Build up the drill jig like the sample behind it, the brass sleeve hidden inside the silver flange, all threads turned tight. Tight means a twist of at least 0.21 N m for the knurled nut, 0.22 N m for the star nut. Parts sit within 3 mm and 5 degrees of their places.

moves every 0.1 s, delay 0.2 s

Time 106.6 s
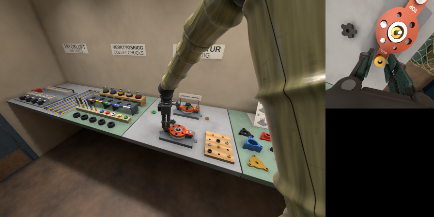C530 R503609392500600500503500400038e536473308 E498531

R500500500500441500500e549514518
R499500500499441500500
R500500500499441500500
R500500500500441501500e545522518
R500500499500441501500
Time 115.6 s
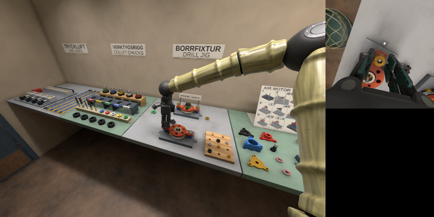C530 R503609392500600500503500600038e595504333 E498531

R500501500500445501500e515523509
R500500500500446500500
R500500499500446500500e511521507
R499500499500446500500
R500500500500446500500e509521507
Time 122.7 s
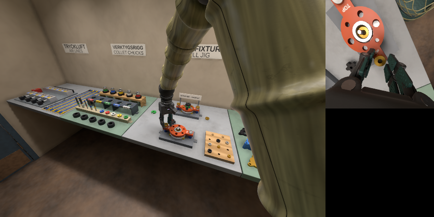C530 R502609392500600500407500465037e519473302 E498531

R543495521500474500500e552499518
R549505524500466500500e560505525
R548509523500461500503
R546509522500458500500
R546510522500456500500
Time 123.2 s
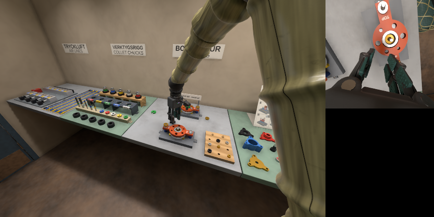C530 R518603400500600500424500435037e538472307 E498531

R546510522500455500500e565519520
R544509522500455500500e565522517
R543509521500455500500e560525514
R543509521500455500500e557527512
R544509521500455500500e555529510
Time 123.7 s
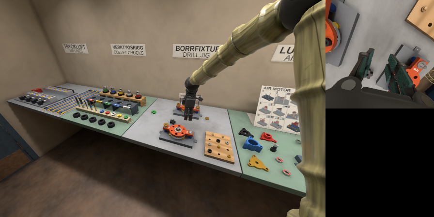C530 R543609412500600500496500400040e572481319 E498531

R546510522501455500500e552531509
R547511522501456500500e549533508
R547511523500460500500e543534507
R546511522500464500500e537534507
R539512519500472500500
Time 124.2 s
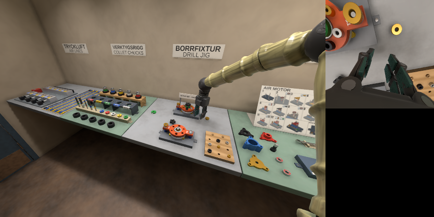C530 R568614424500600500571500430040e601498325 E498531

R526513512501483500500
R512511506501493499500
hold
R499500500
R499499500500500500500
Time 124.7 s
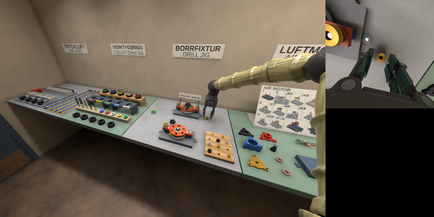C530 R585620432500600500594500466040e614511328 E498531

R500500500
hold
R500501499
R501505499
R502508500
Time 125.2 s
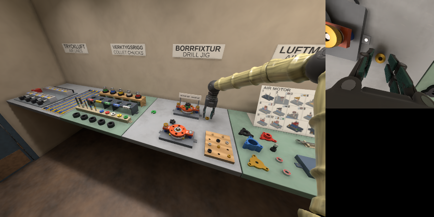C530 R586621433500600500594500466040e614511328 E498531

R502509500
R500507500500500500492
R499505499
R499503500
hold
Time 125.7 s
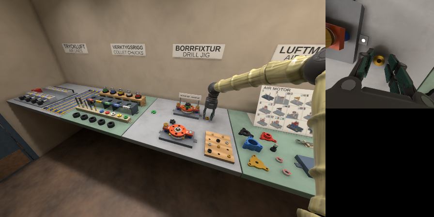C530 R586624433500600500594500466037e614512329 E498531

hold
R499499499500500500490
hold
R500499500
hold
